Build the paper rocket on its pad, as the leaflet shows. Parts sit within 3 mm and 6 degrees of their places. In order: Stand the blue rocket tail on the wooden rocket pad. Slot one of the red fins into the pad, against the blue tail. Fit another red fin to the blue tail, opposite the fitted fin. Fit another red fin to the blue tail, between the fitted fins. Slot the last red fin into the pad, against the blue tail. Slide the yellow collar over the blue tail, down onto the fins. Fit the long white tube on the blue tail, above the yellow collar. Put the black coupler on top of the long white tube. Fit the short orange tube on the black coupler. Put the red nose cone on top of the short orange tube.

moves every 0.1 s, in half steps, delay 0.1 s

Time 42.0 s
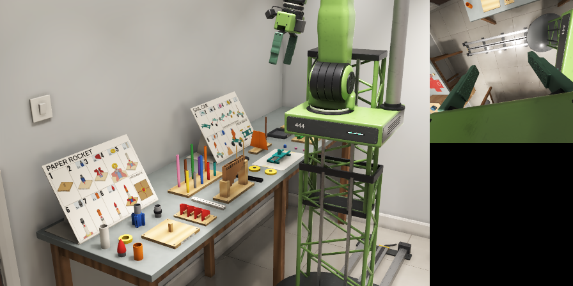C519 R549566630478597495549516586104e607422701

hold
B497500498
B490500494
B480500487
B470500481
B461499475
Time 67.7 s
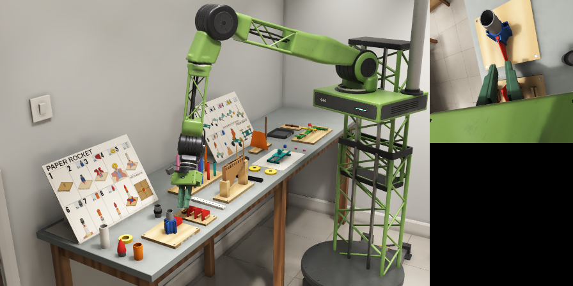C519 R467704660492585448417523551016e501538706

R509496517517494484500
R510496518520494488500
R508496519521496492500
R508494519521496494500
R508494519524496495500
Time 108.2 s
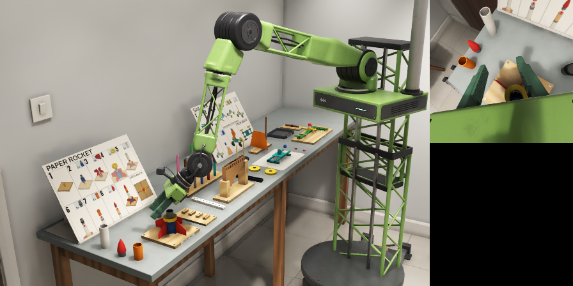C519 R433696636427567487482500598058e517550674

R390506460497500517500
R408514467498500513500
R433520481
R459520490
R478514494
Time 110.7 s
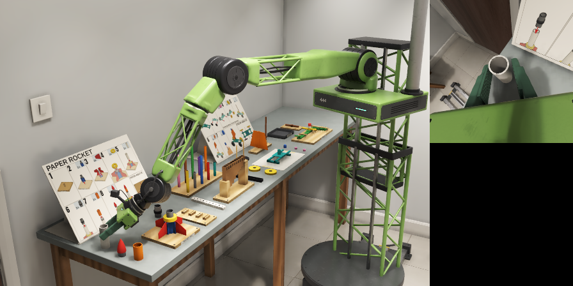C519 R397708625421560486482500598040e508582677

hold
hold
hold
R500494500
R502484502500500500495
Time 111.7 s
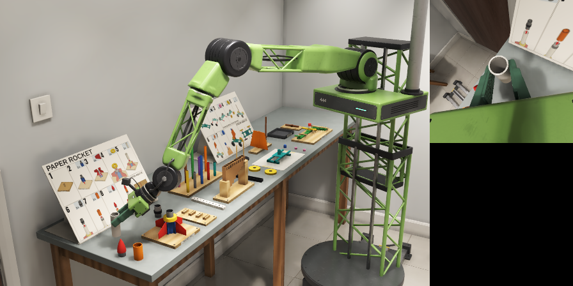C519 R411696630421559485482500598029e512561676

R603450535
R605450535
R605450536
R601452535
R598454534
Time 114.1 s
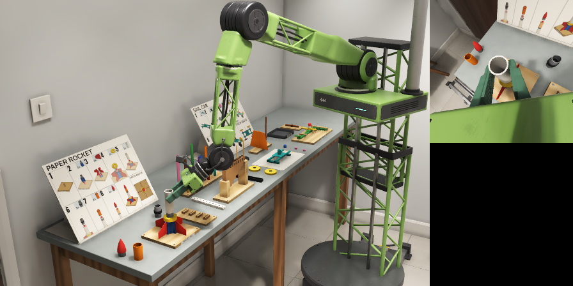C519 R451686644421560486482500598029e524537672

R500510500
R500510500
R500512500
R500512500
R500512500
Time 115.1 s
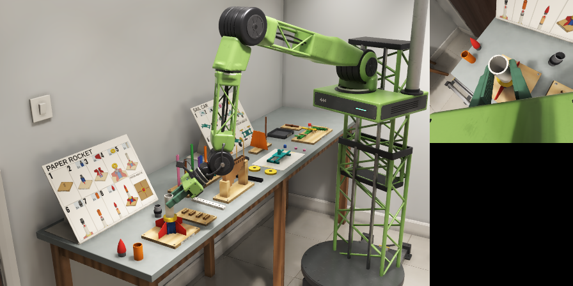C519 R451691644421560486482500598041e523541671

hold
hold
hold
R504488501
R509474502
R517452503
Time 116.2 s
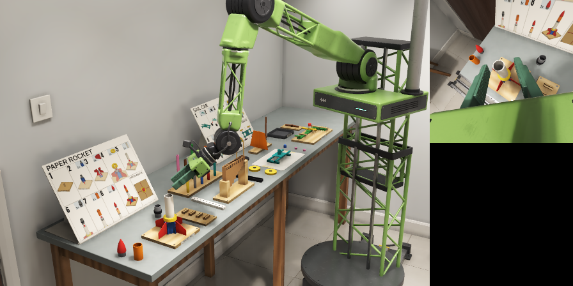C519 R458673652421561490487500599049e528523676

R478578598501518494500
R478584596501518494505
R477584592499514496500
R473582583499512496500
R468566557
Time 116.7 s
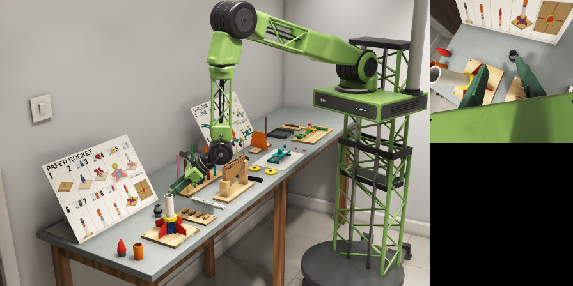C519 R452696677424565501502501600054e512540685

R467546527
R475528509
R486516503
R492506500
hold
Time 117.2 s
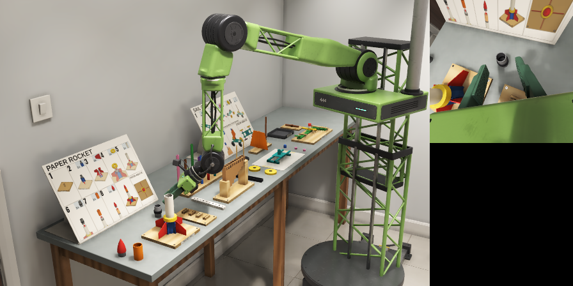C519 R446703681424565501502500600054e508547688

R498500500
R500500500
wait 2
R494506499
R484512501500502500493
R474522501
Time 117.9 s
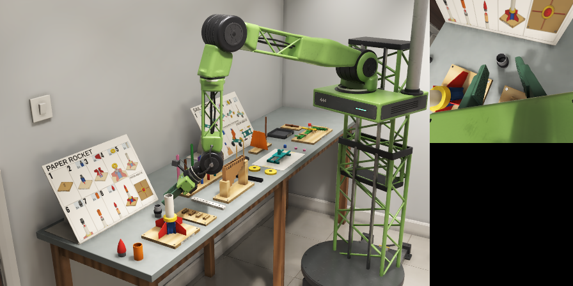C519 R445704681424565502502501600054e507549689

R467530500500500500486
R467530500
R471524500500500500494
R482514500
R490510500
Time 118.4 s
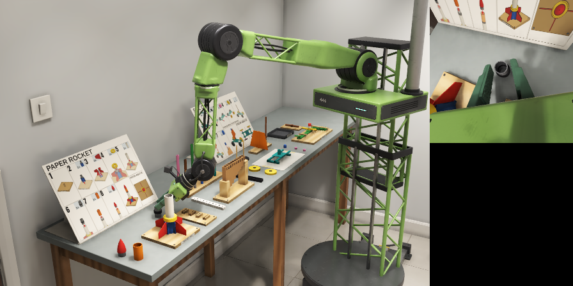C519 R437711681424565502503500600034e503556691

R496504501
hold
hold
R500500500500500500487
hold
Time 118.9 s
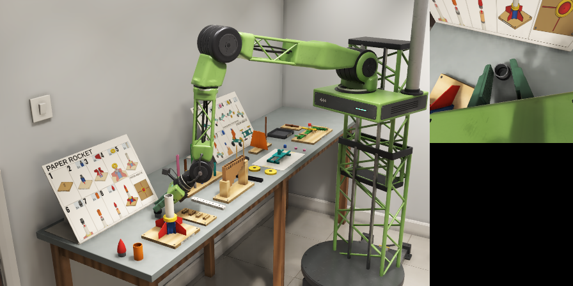C519 R436712681424565502503500600031e503557691

hold
hold
R500494500
R500484498500500500496
R502462491500498500500
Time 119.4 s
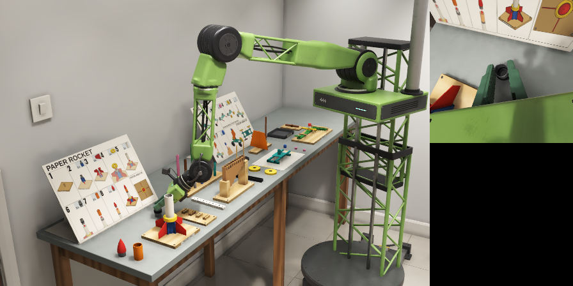C519 R436710681424565502503500600024e503555691

R508436480
R515414464500494500500
R519402453500490500500
R522400447500486500500
R523400442500486500500
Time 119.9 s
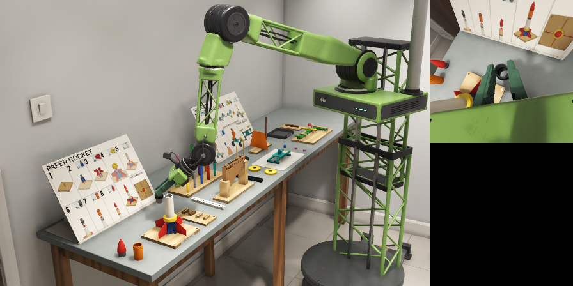C519 R440688671424565496495500600024e512534689

R526408434500486500500
R530418425500484500500
R534436416500486500500
R538454411500490500500
R530482425500494500500
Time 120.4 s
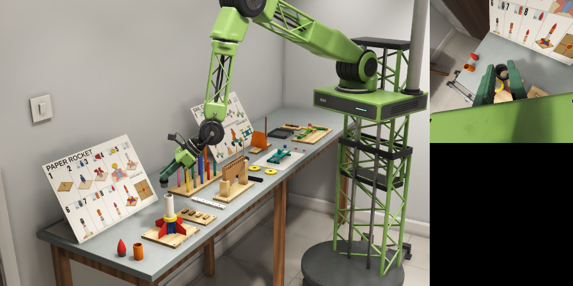C519 R449668650425565487483500599024e526517682

R518514456
R507530482
R501526496
R500514500
R500504500
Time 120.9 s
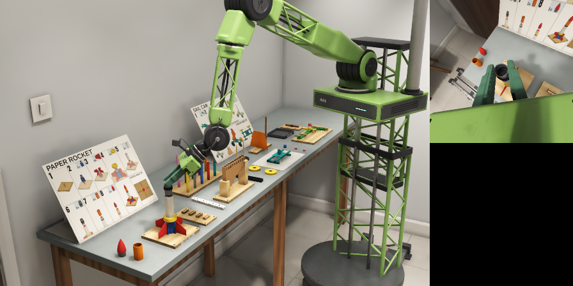C519 R451672644425565486482500598024e528522677

hold
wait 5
R500502500
R500504500
R500508500
R500510500
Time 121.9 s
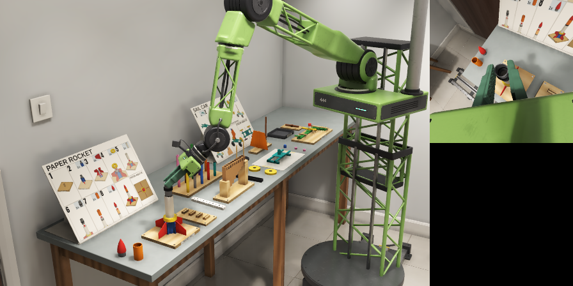C519 R451673644425565486482500598024e527522676

R500510500
R500510500
R500510500
R500510500
R500510500
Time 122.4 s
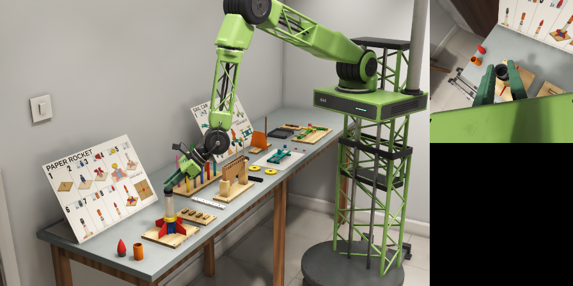C519 R451675644425565486482500598024e527525676

R500510500
R500508500
R500508500
R500506500
hold
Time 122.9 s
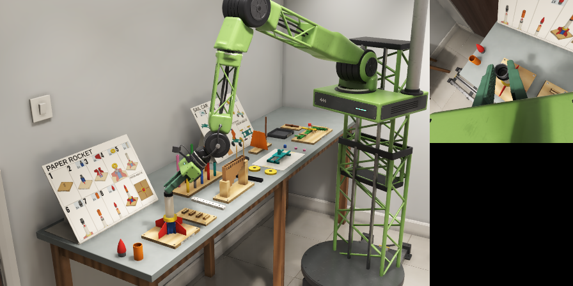C519 R451678644425565486482500598024e526527675

R502500500500500500516
hold
R500500500
hold
hold
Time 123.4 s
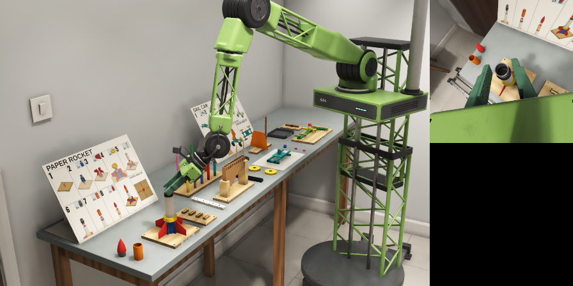C519 R451678644425565486482500598040e526527675

hold
R504490501
R511478502
R521456502
R526444495500500500503
R516452466
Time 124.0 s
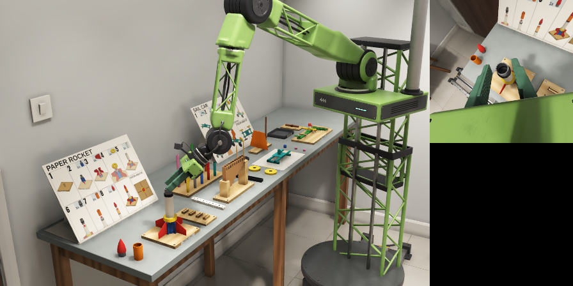C519 R454671644425565486482500598040e530519676

R499474431500500502506
R478510409
R464536401499500504503
R456552403499500504500
R459556406499500504503
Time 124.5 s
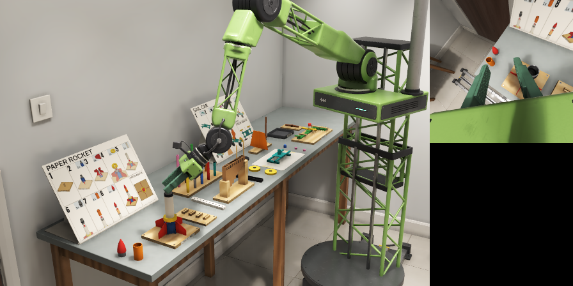C519 R450671624424563486482500598049e534529665

R465562425499500504500
R472572449499498504500
R478578472499498504500
R483576487499500504504
R487574494
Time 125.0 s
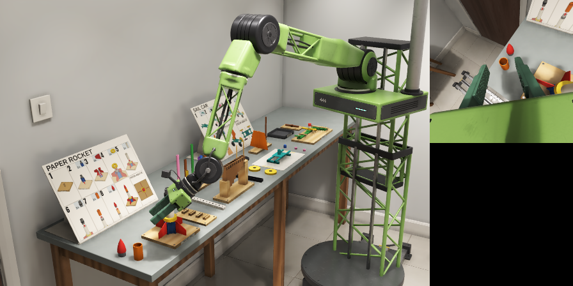C519 R442690609422561486482500598054e531552657

R487572498
R489564498
R489552498
R489532498
R492516500
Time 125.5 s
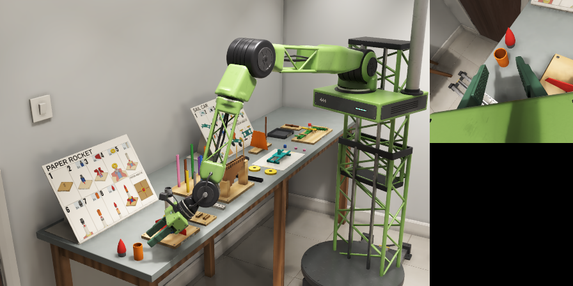C519 R439706608421560486482500598056e528567656

R494506499
hold
hold
hold
R492506500
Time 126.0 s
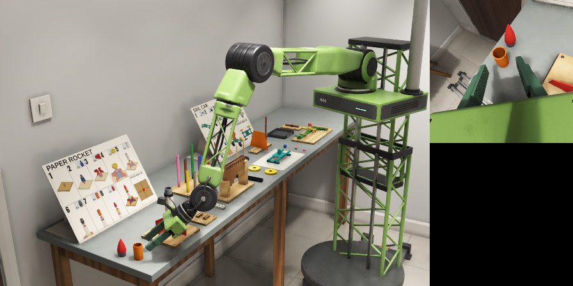C519 R438708608421560486482500598056e527568656

R483512497500500500494
R473522495
R464528493500500500490
R466530494
R471522496500500500497
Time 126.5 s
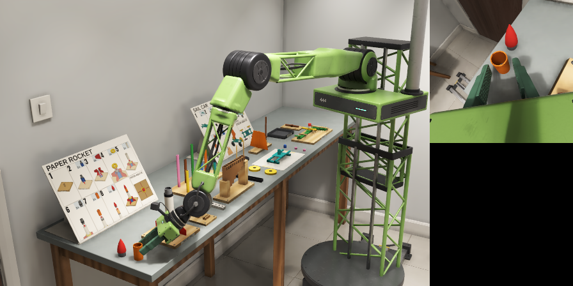C519 R431714606421560486482500598042e525577657

R481514496
R489508496
hold
R498500498
hold
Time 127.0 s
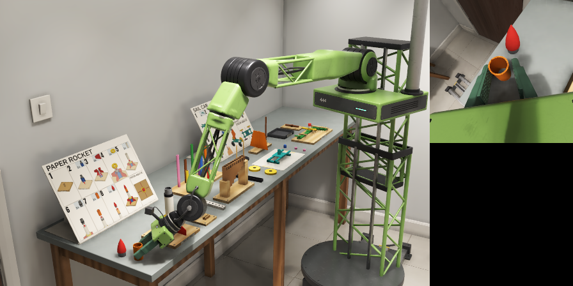C519 R428716606421560486482500598040e523581658

R500502500
hold
hold
R500500500500500500486
hold
hold
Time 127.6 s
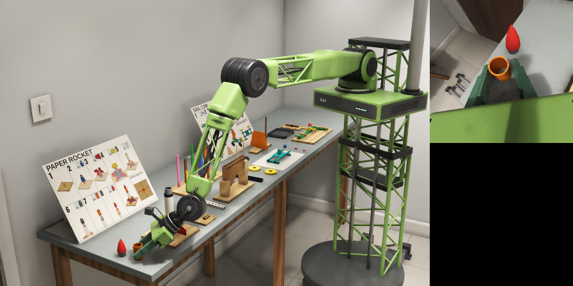C519 R428716606421560486482500598032e523581658

hold
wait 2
R500492500
R502480502
R506456511
R515428524
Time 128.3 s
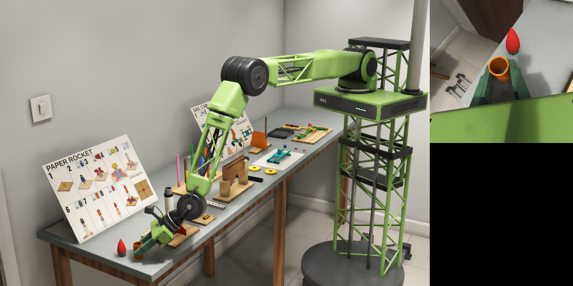C519 R428713606421560486482500598029e524576658

R524404538
R528394548500500500500
R531394555
R534396561
R539402566
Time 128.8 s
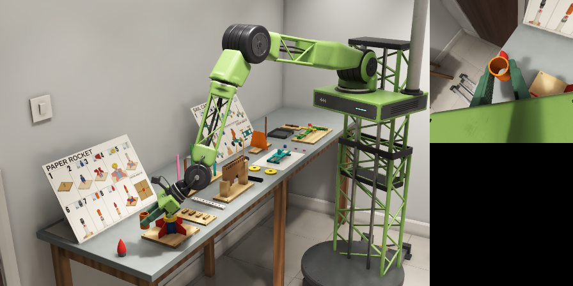C519 R435687618421560485482500598029e526544665

R543410573
R547422583
R552434588
R546462579
R532500557
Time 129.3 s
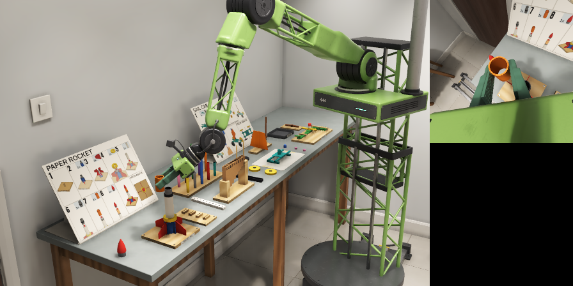C519 R448665638421560485482501598029e530519676

R516524531
R506526511
R502516502
hold
hold
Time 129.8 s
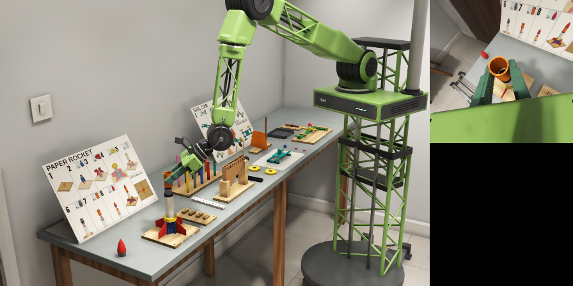C519 R451669644421560486482500598029e528521676

hold
hold
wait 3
R500502500
R498504498
R498506498
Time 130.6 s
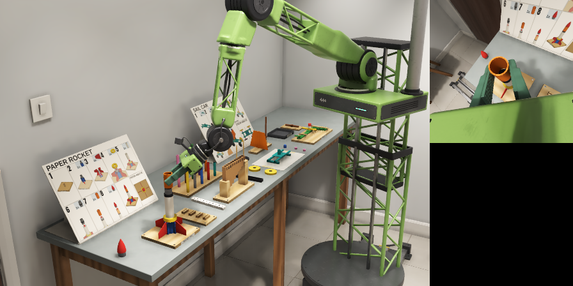C519 R451669644421560486482500598029e528522676

R498508500
R500508500
R500510500
R500510500
R500510500
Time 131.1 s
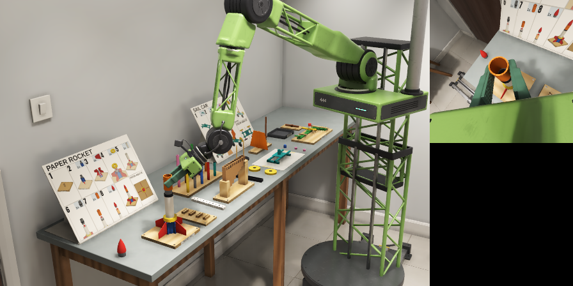C519 R451672644421560486482500598029e528524675

R500510500
R502510500
R500510500
R500510500
R500508500
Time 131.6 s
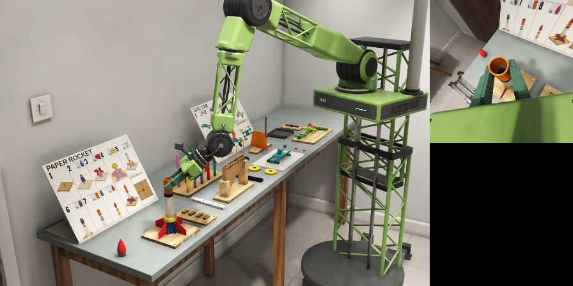C519 R451675644421560486482500598029e527526675

hold
R500498500500500500515
hold
R500500500
hold
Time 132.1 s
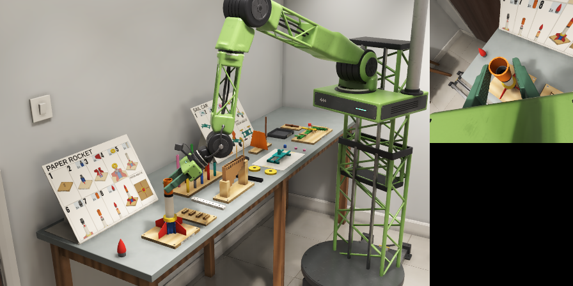C519 R451675644421560486482500598044e527526675

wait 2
R504488501
R509474502
R517454503
R523438502
R522422496
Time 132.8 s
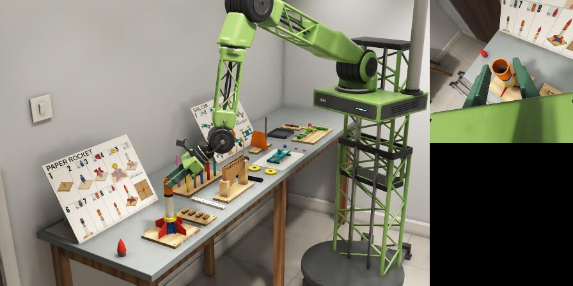C519 R454668645421560486482500598044e531517676

R511428486500500500503
R477472458
R446524431500500500504
R429558420
R428562422
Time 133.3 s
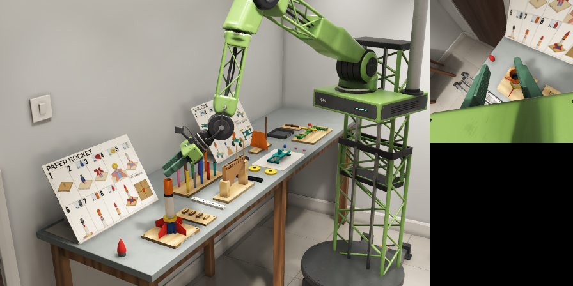C519 R448661634421560486482500598049e532520673

R430564426
R433570430500500500503
R442574442
R455578460
R469580478
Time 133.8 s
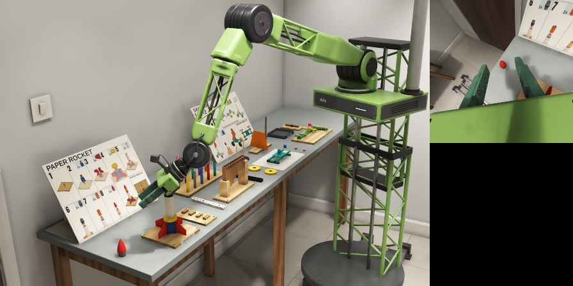C519 R431679616421560486483500598052e526546665

R479578488
R485576495
R487572496500498502503
R489566498
R491556498498500500500
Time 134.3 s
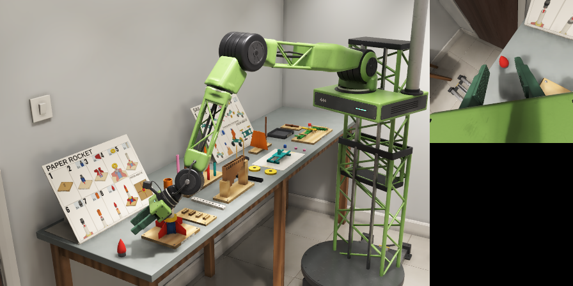C519 R426700613421560486482499598052e521566663

R492536500
R491516498
R494506499
R496504499
hold
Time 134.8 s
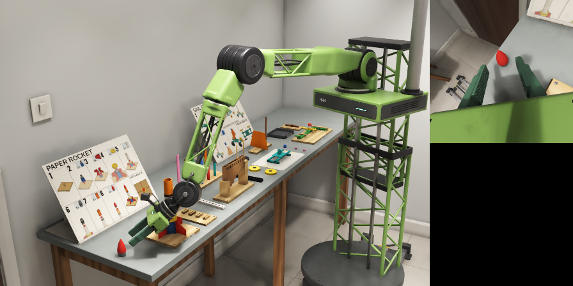C519 R424707613421560485482500598055e520572663

hold
R500500500
hold
R498502500
R494504499
R485510497500500500494
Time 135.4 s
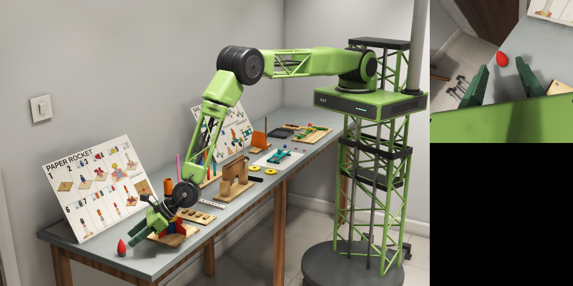C519 R423707613421560485482500598055e520572663

R475520495
R466526494500500500487
R466526494
R471520496500500500497
R479512496
